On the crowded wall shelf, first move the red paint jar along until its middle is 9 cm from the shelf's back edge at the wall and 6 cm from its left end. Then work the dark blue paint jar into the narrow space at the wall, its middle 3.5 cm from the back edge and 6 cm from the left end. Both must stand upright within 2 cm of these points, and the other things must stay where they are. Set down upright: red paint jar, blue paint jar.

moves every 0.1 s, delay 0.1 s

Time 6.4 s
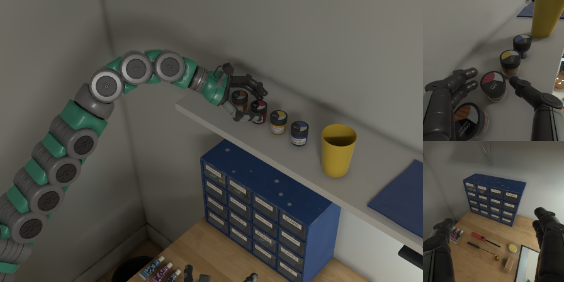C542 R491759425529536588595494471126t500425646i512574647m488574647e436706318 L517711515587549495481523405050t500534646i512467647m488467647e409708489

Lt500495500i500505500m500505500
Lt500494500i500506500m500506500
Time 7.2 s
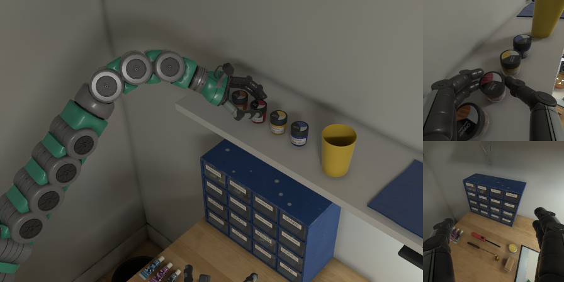C542 R491759425529536588595494471126t500425646i512574647m488574647e436706318 L517711515587549495481523405028t500522644i512483644m488471647e409708489

L501492502500499498500t500484495i500504499m500523494
L501488504500498496500t500488496i500499501m500520495
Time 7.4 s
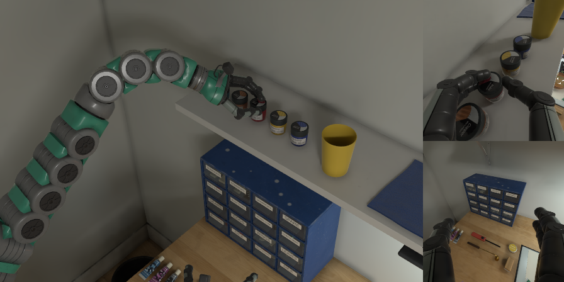C542 R491759425529536588595494471126t500425646i512574647m488574647e436706318 L517710515587548495482523405023t500520644i512490642m488469647e410708490

L502488505500496496500t500491498i500496502m500518496
L502490505500496497500t500493498i500495502m500516497
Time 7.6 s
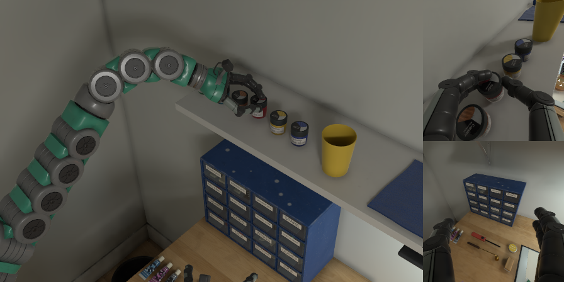C542 R491759425529536588595494471126t500425646i512574647m488574647e436706318 L517707516589546497484524404024t500520644i512489642m488469647e409707489

L503495504500497499500t500495499i500494502m500514497
L501498503500498499500t500496499i500494502m500512498
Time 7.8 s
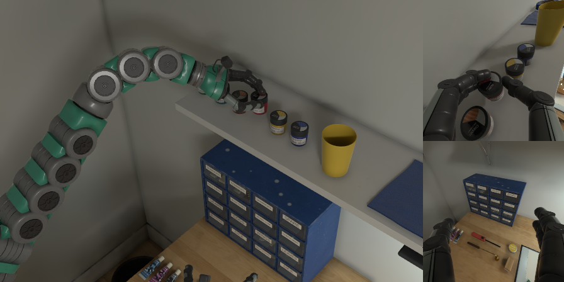C542 R491759425529536588595494471126t500425646i512574647m488574647e436706318 L517705517589545499487524404026t500522645i512487643m488470647e410708489

Lt500497499i500494502m500511498
Lt500497499m500510498
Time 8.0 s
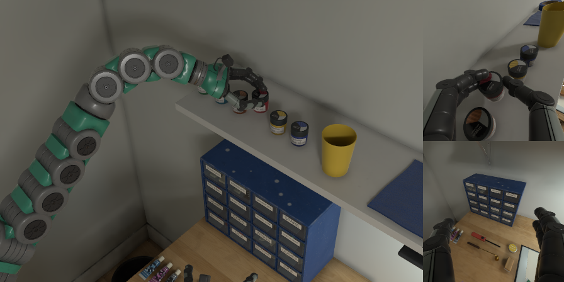C542 R491759425529536588595494471126t500425646i512574647m488574647e436706318 L518705517590544500488524404029t500523645i512483645m488470647e409707488

Lm500509498
L500499500t500495499m500511498
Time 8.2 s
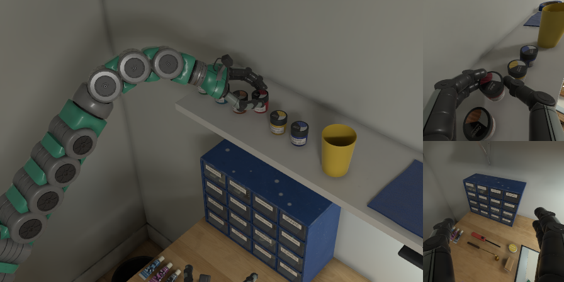C542 R491759425529536588595494471126t500425646i512574647m488574647e436706318 L518705517590544500488524404031t500524645i512481645m488471647e409707488

Lt500493498i500501500
Lt500492497i500501499m500511497
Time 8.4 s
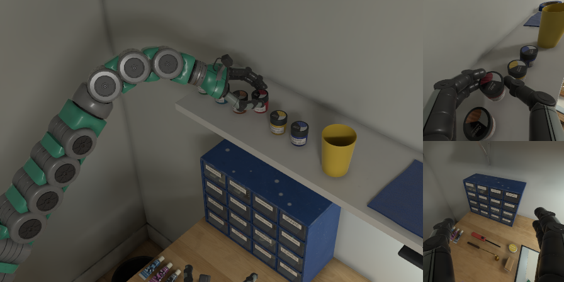C542 R491759425529536588595494471126t500425646i512574647m488574647e436706318 L518705517590544500488524404031t500524646i512480646m488472647e409707488

Lt500491497i500502499m500511497
Lt500492498m500510498
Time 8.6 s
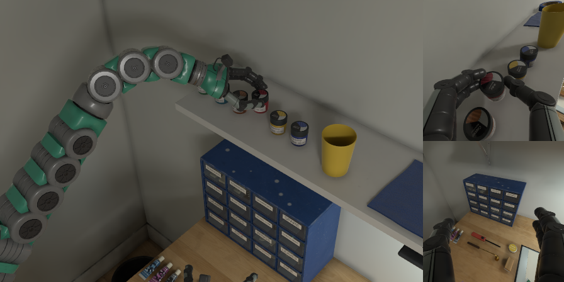C542 R491759425529536588595494471126t500425646i512574647m488574647e436706318 L518705517590544500488524404031t500524645i512481645m488472647e409707488

L501500502500499500500t500492498m500512497
L502499505500496500500t500491498i500501500m500513497
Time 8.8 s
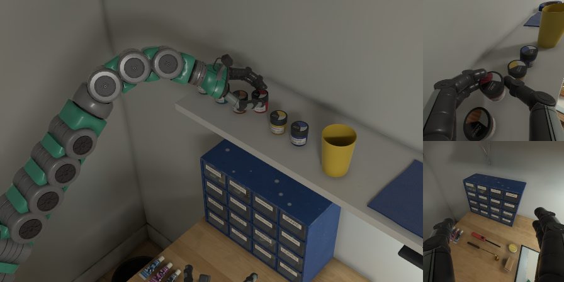C542 R491759425529536588595494471126t500425646i512574647m488574647e436706318 L518705517590544500488524404030t500524645i512482645m488472647e409707488

L504499509500493500500
L505499512500490500500
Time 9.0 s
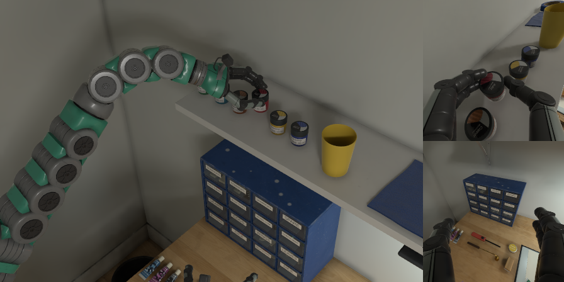C542 R491759425529536588595494471126t500425646i512574647m488574647e436706318 L518705519590544503492524403030t500524645i512482645m488472647e410707488

L505501516500487500500t500492498m500511498
L504500518500485500500t500493498i500499500m500510498
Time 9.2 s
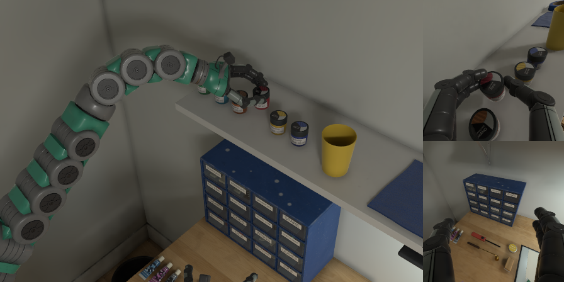C542 R491759425529536588595494471126t500425646i512574647m488574647e436706318 L519705522589544510499524403030t500524646i512482645m488472647e411707486

L502499521500483500500t500494498i500498500m500509498
L498499523500482500500t500495499i500497501
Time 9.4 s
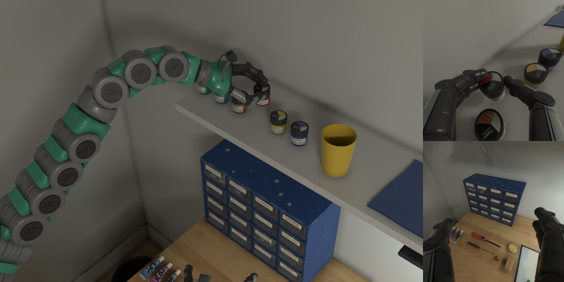C542 R491759425529536588595494471126t500425646i512574647m488574647e436706318 L520705526587545519509524403030t500524646i512482645m488471647e413708484

L493499522500481501500m500509498
L489499521500481502500i500499501m500510498
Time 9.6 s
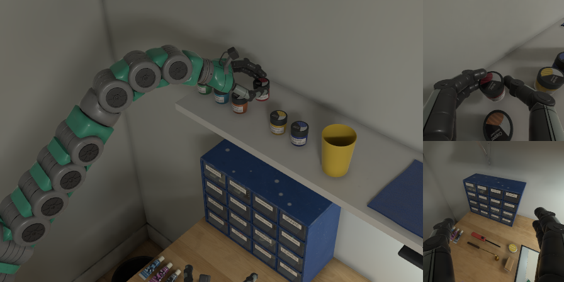C542 R491759425529536588595494471126t500425646i512574647m488574647e436706318 L519704531584545530521524405031t500524646i512481645m488471647e414707482

L487500520499481502500t500494498
L484501520499481502500m500509498
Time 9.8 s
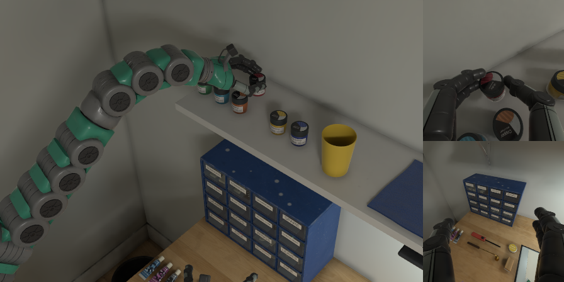C542 R491759425529536588595494471126t500425646i512574647m488574647e436706318 L516704535579546541533524409032t500524646i512480646m488472647e415707480

L483499518500482501500m500508498
L482499517500482501500
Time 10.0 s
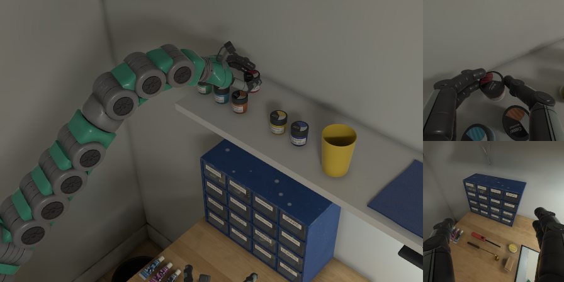C542 R491759425529536588595494471126t500425646i512574647m488574647e436706318 L512705539573547550545523414031t500524646i512480646m488472647e416706477

L482500516500482501500m500509498
L483502515500483501500m500510498
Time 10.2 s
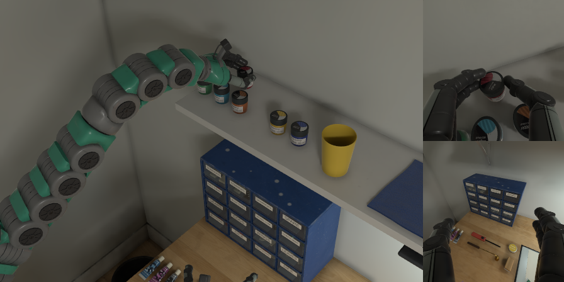C542 R491759425529536588595494471126t500425646i512574647m488574647e436706318 L509704543566547558555523420031t500524646i512480646m488472647e417707476

L485504513500485501500e506501490
L487506510499488501500e504498490
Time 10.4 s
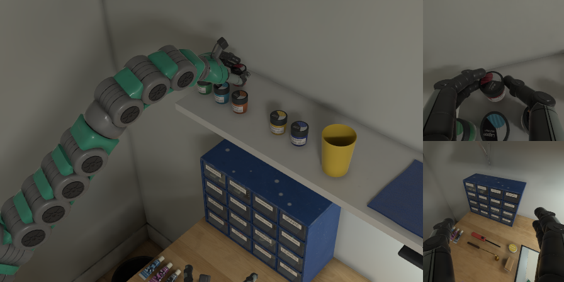C542 R491759425529536588595494471126t500425646i512574647m488574647e436706318 L505705546558548566563523426031t500524646i512480646m488472647e418707474

L490508506499491501500
L494514506498493502500
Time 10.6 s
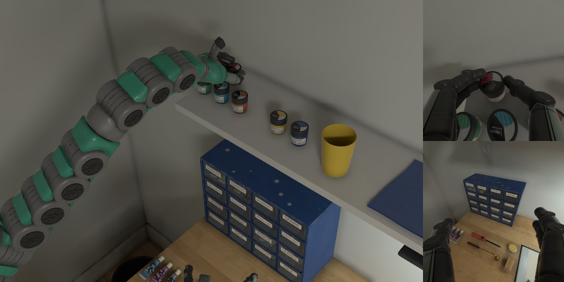C542 R491759425529536588595494471126t500425646i512574647m488574647e436706318 L502706548553548569569523431031t500524646i512480646m488472647e419706472

L496512504498496502500
L498508502498498502500
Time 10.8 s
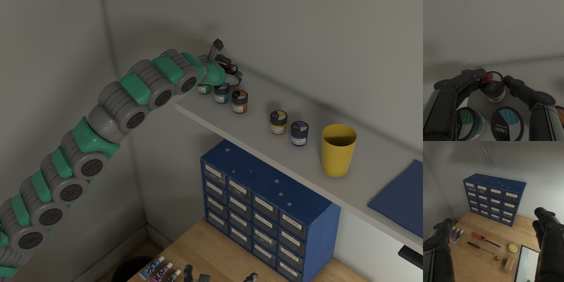C542 R491759425529536588595494471126t500425646i512574647m488574647e436706318 L501709549550550571571523434031t500524646i512480646m488472647e419707472

L499504500
L501503500
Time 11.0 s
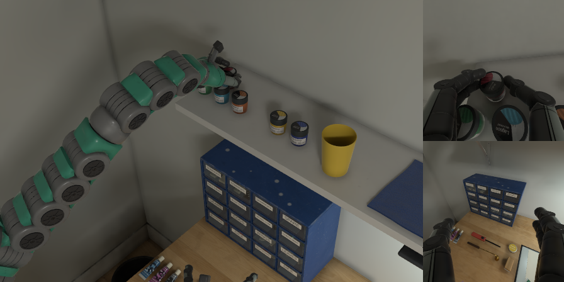C542 R491759425529536588595494471126t500425646i512574647m488574647e436706318 L501710549549551571572523434031t500524646i512480646m488472647e420708473

hold
hold
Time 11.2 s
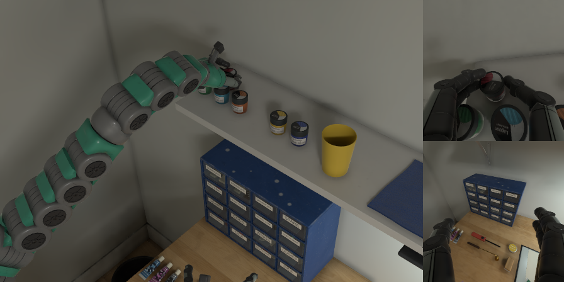C542 R491759425529536588595494471126t500425646i512574647m488574647e436706318 L501711549548551571572523434031t500524646i512480646m488472647e420708473

hold
hold
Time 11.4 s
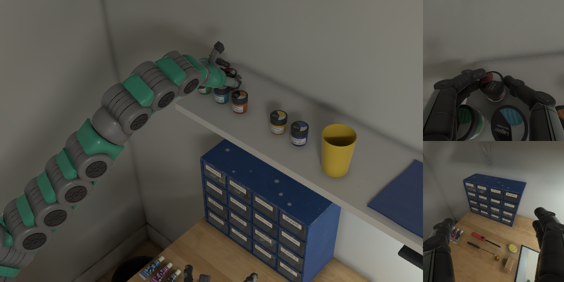C542 R491759425529536588595494471126t500425646i512574647m488574647e436706318 L501711549548552571572523434031t500524646i512480646m488472647e420708473

Lt500496499m500505499
Lt500499500m500501500
Lt500501500i500499500m500499500
Lt500502500i500498500m500499500
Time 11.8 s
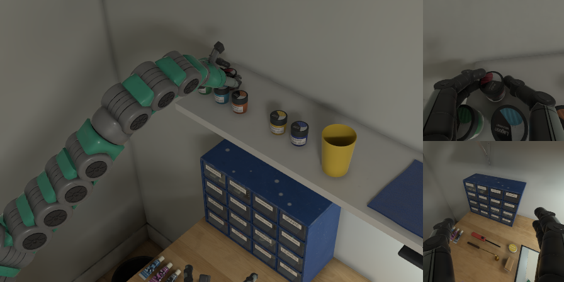C542 R491759425529536588595494471126t500425646i512574647m488574647e436706318 L501711549548552571572523434032t500525646i512480646m488471647e420708473

Lt500502500i500497500m500498500
Lt500503500i500496500m500497500
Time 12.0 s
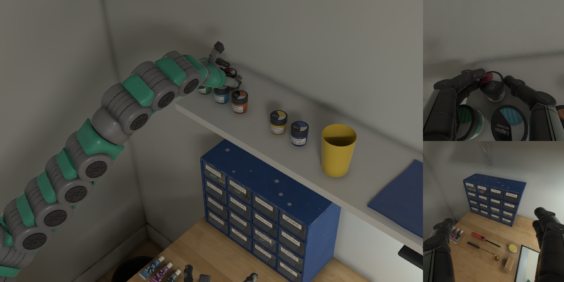C542 R491759425529536588595494471126t500425646i512574647m488574647e436706318 L501711549548552571572523434035t500526646i512479646m488470647e420708473

Lt500508500i500489501m500492500
Lm500494500
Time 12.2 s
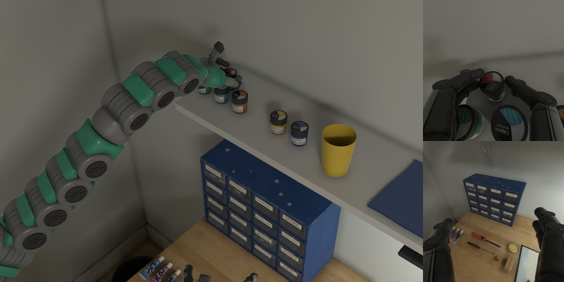C542 R491759425529536588595494471126t500425646i512574647m488574647e436706318 L501711549548552571572523434038t500528646i512477646m488469647e420708473

Lm500497500
Li500496500m500502500
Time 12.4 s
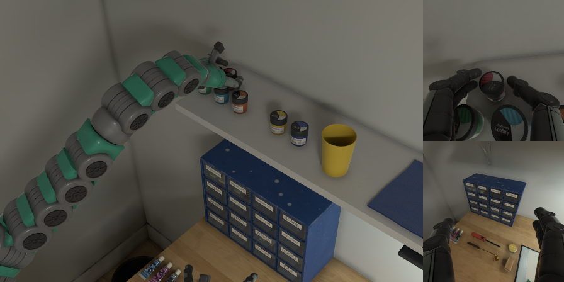C542 R491759425529536588595494471126t500425646i512574647m488574647e436706318 L501711549548552571572523434049t500533646i512470647m488464647e420708473

hold
hold
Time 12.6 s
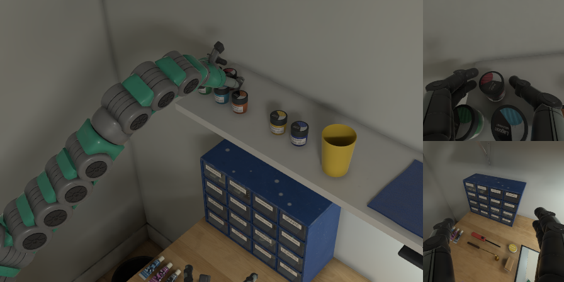C542 R491759425529536588595494471126t500425646i512574647m488574647e436706318 L501711549548552571572523434051t500534646i512467647m488466647e420708473

L500499499i500499500
L499495498
L499489495501501499500
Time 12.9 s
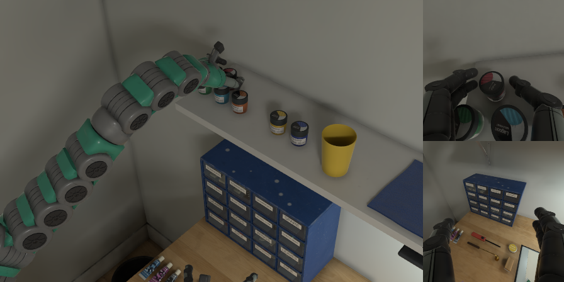C542 R491759425529536588595494471126t500425646i512574647m488574647e436706318 L501711549548552571572523434051t500534646i512467647m488466647e421709473

L500481491503503498500
L502477484503507498500
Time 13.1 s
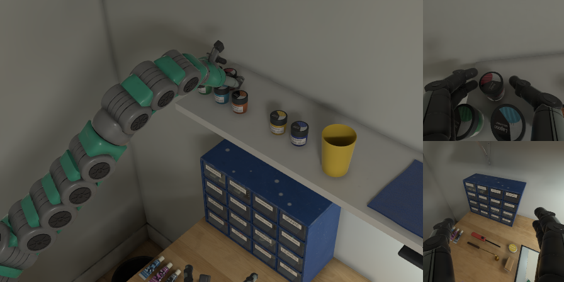C542 R491759425529536588595494471126t500425646i512574647m488574647e436706318 L500708548549551571571523434051t500534646i512467647m488466647e420708472

L507479477502512499500
L511485472501515500500
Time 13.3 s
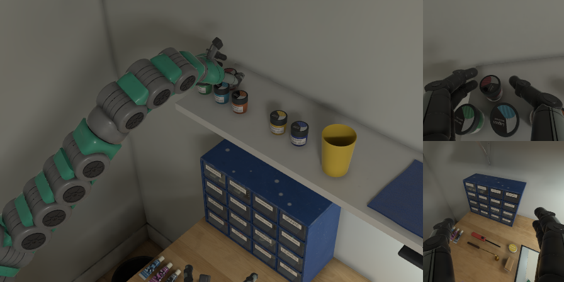C542 R491759425529536588595494471126t500425646i512574647m488574647e436706318 L501703544554548569568524430051t500534646i512467647m488466647e417704470

L515490469500518501500
L516495468500519501500
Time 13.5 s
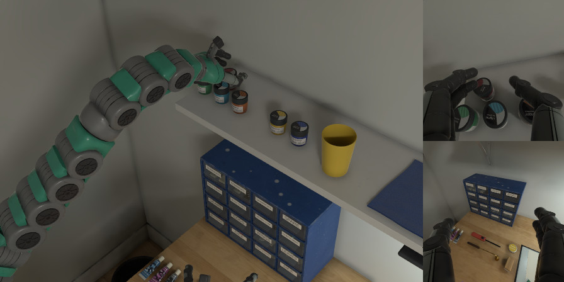C542 R491759425529536588595494471126t500425646i512574647m488574647e436706318 L504701538561548563559525423051t500534646i512467647m488466647e415701469

L517499467501520500500
L517500466502520499500
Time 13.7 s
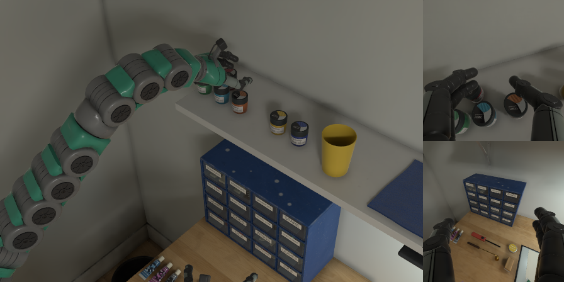C542 R491759425529536588595494471126t500425646i512574647m488574647e436706318 L508700532569549554548525416051t500534646i512467647m488466647e412698468

L517501467501521498500
L516500466501521498500
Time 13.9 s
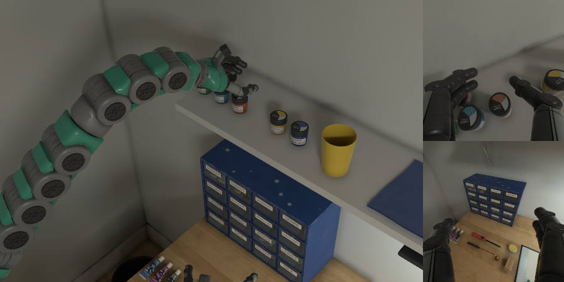C542 R491759425529536588595494471126t500425646i512574647m488574647e436706318 L512700525576547545536526411051t500534646i512467647m488466647e409696467

L517502466501520498500
L517502466502520498500
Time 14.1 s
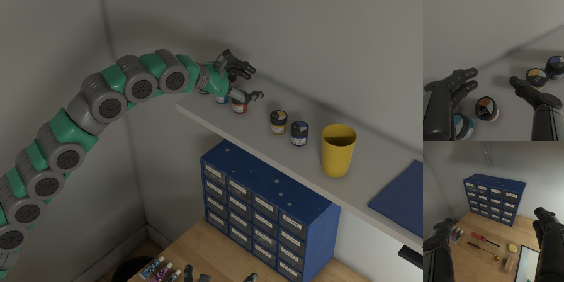C542 R491759425529536588595494471126t500425646i512574647m488574647e436706318 L516700517582546534523527407051t500534646i512467647m488466647e408696467

L517502466502520498500
L516502468501520498500
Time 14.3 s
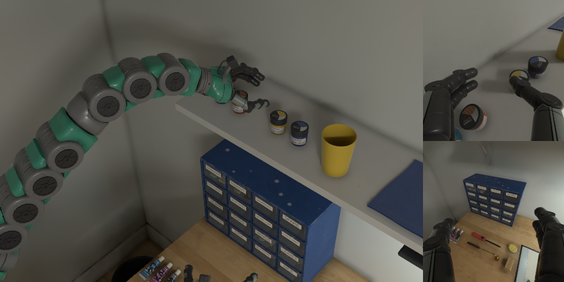C542 R491759425529536588595494471126t500425646i512574647m488574647e436706318 L520700510587544523511528405051t500534646i512467647m488466647e409696468

L515502471500518498500
L513502475500515498500
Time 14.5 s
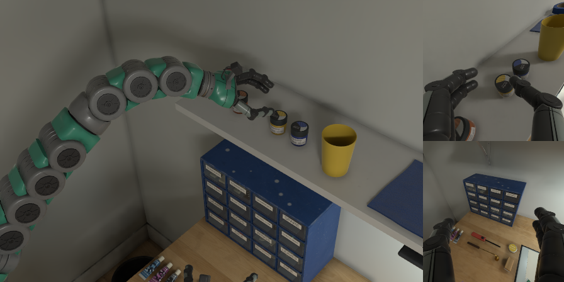C542 R491759425529536588595494471126t500425646i512574647m488574647e436706318 L523701504589543511498529404051t500534646i512467647m488466647e411699470

L510500480501513498500
L508501483501510499500
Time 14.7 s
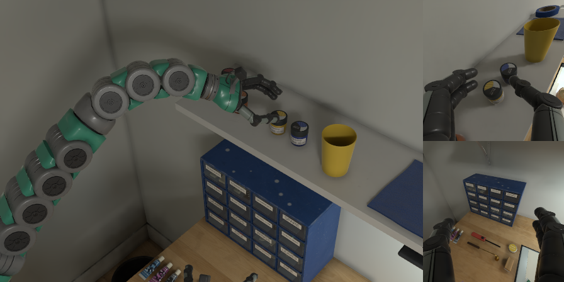C542 R491759425529536588595494471126t500425646i512574647m488574647e436706318 L526701499591542503489529405051t500534646i512467647m488466647e413702472

L506502488500508499500
L504501492500505499500
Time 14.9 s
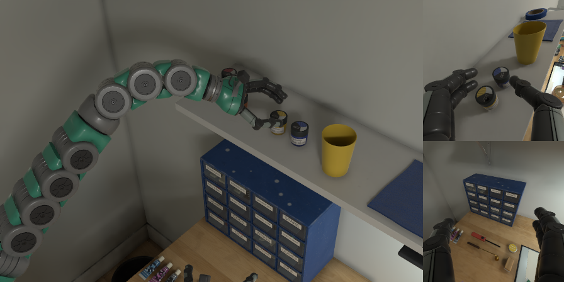C542 R491759425529536588595494471126t500425646i512574647m488574647e436706318 L528701495591542497483530406051t500534646i512467647m488466647e416704473

L502500497
hold
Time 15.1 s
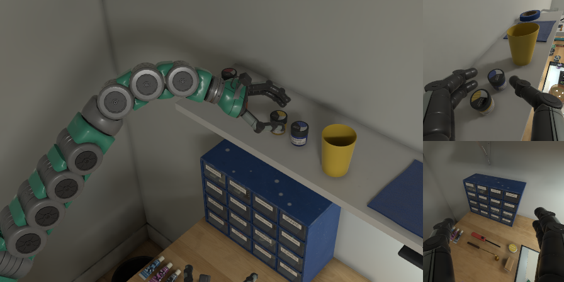C542 R491759425529536588595494471126t500425646i512574647m488574647e436706318 L528701494591541494480530407051t500534646i512467647m488466647e416705473

hold
hold
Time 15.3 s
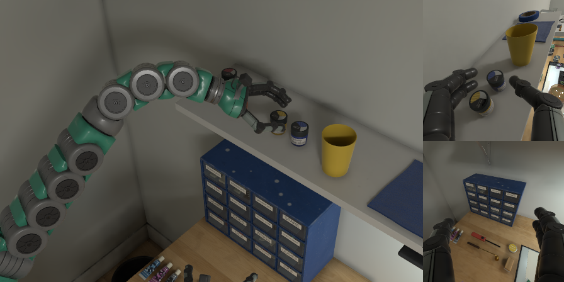C542 R491759425529536588595494471126t500425646i512574647m488574647e436706318 L528701494591541494480530407051t500534646i512467647m488466647e416705473

hold
L505502500
L511505499499500499500
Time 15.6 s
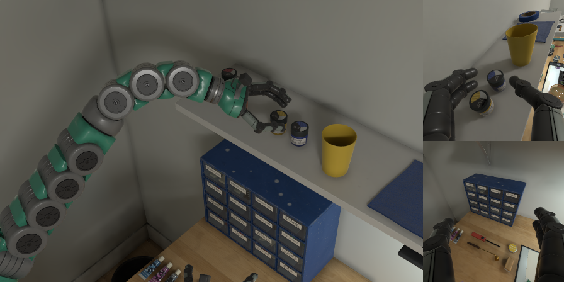C542 R491759425529536588595494471126t500425646i512574647m488574647e436706318 L528701494591541494480530407051t500534646i512467647m488466647e417706474

L517510499
L519514498500501498500
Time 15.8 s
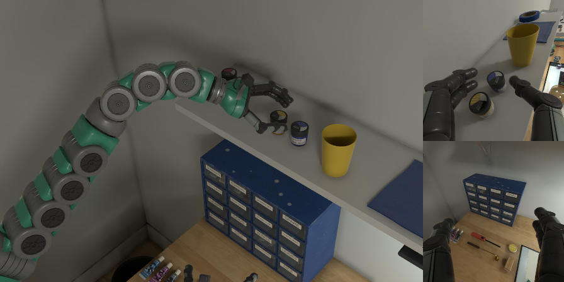C542 R491759425529536588595494471126t500425646i512574647m488574647e436706318 L531702494591540494481530407051t500534646i512467647m488466647e421710475

L519516499e508508502
L516516498
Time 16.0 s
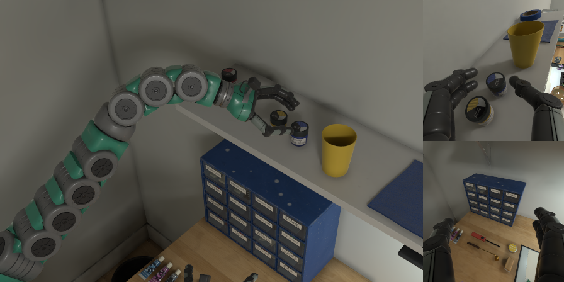C542 R491759425529536588595494471126t500425646i512574647m488574647e436706318 L535705493592539493480531407051t500534646i512467647m488466647e424712475

L510515501500500501500
L506512498
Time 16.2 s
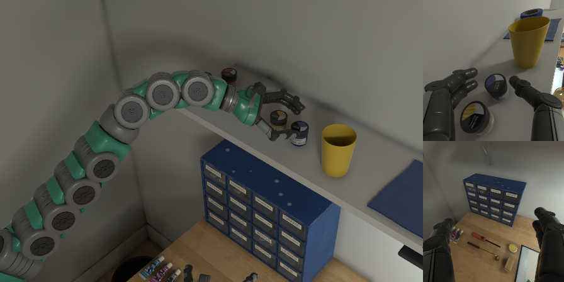C542 R491759425529536588595494471126t500425646i512574647m488574647e436706318 L538708493592539493480531407051t500534646i512467647m488466647e425715476

L502508501500500501500
L501504500
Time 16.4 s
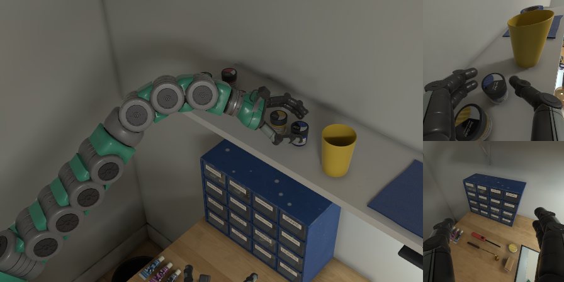C542 R491759425529536588595494471126t500425646i512574647m488574647e436706318 L539710493591540493480530407051t500534646i512467647m488466647e425714475

L501504500
hold
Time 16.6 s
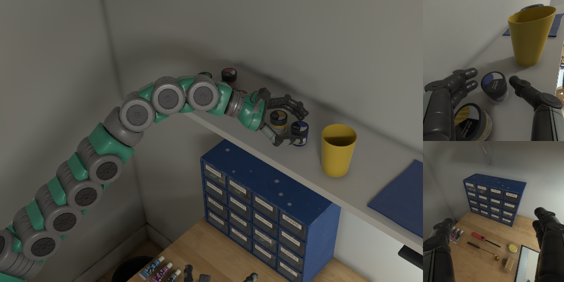C542 R491759425529536588595494471126t500425646i512574647m488574647e436706318 L539711493591540493480530407051t500534646i512467647m488466647e425714475

hold
hold
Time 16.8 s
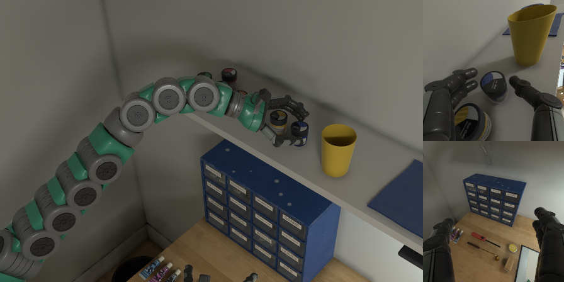C542 R491759425529536588595494471126t500425646i512574647m488574647e436706318 L539712493591540493480530407051t500534646i512467647m488466647e425714475

Lt500497500i500503500m500504500
Lt500494500i500508500m500506500
Li500505500
Lt500494500i500505500m500506500
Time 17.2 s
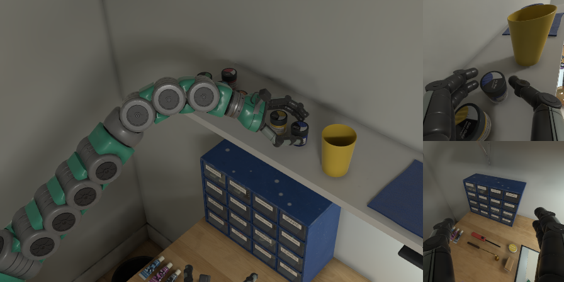C542 R491759425529536588595494471126t500425646i512574647m488574647e436706318 L539712493591540493480530407044t500531646i512471647m488470647e425714475

Lt500494499i500505500m500506499
Lt500491498i500507499m500508498
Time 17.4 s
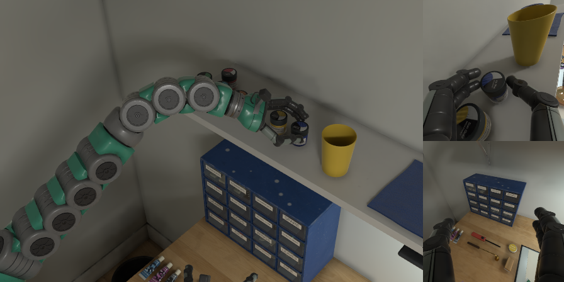C542 R491759425529536588595494471126t500425646i512574647m488574647e436706318 L539712493591540493480530407038t500528646i512473647m488473647e425714475

Lt500481493i500514496m500515495
Lt500474489i500518493m500521492
